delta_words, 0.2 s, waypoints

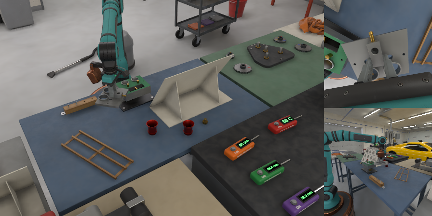R -242 878 1222, 0 100 -1, -23 -1 -97, 26. Base. Camera 1030, 0 62 78, 100 0 0

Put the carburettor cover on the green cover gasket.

R right 43 up 18 away 69 cw 22 close 26 B500500500
